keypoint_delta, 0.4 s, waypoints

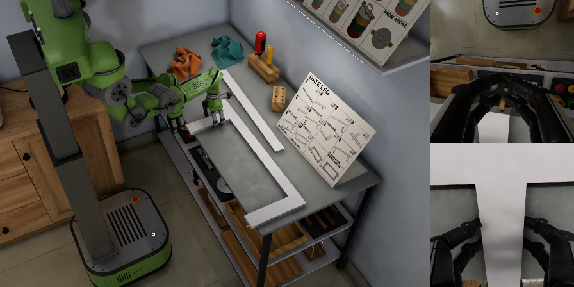R -19 1449 1509, 0 100 0, 45 0 -90, 52, tips 18 -34 146, 18 34 146, -18 34 146, -18 -34 145. L -188 1443 1442, 10 98 -15, -44 17 88, 0, tips 19 5 146, 18 -7 146, -18 -8 147, -18 11 147. Base. Camera 1463, -1 73 68, 100 1 0

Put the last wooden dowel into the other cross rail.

R500500500507499486494500513t500549474i500436456m500436457r500564456 L506501504501500501501500501t500496498i500507497m500509496r500491497 B500500500
